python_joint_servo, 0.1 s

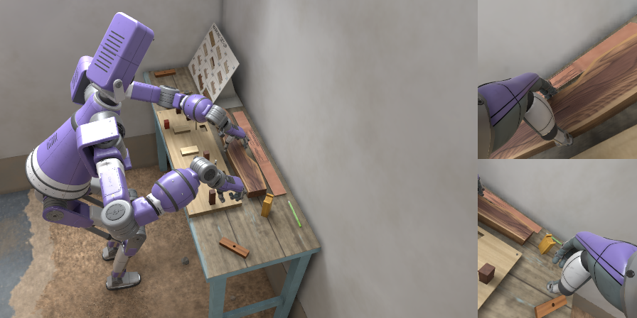R joints 130 96 -86 118 81 -67 23, 453 -412 971, 0 0 -100, 100 0 0, 36, tips 15 22 125, 24 72 125, 6 72 126, -10 40 66. L joints 94 10 -65 82 29 -87 60, 610 -35 824, -5 0 -100, -100 -1 5, 73, tips 15 -1 125, 24 -89 125, 6 -90 126, -10 -43 55. Torso joints 344. Base. Camera 109 -1254 2107, 28 64 -72, 94 -33 7
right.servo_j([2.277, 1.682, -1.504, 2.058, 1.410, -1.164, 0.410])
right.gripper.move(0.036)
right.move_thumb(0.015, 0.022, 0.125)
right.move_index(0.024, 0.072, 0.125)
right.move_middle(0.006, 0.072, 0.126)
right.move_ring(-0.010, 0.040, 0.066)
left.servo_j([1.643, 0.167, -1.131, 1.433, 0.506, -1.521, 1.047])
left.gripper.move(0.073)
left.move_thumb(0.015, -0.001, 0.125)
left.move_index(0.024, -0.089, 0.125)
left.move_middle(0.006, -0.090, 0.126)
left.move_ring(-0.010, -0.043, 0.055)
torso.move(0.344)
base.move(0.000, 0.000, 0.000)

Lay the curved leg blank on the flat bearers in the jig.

right.servo_j([2.277, 1.685, -1.504, 2.062, 1.409, -1.163, 0.410])
right.move_ring(-0.010, 0.040, 0.065)
left.servo_j([1.697, 0.162, -1.090, 1.467, 0.546, -1.599, 1.026])
left.gripper.move(0.059)
left.move_thumb(0.018, -0.045, 0.119)
left.move_index(0.022, -0.064, 0.123)
left.move_middle(0.006, -0.067, 0.121)
left.move_ring(-0.010, -0.042, 0.056)
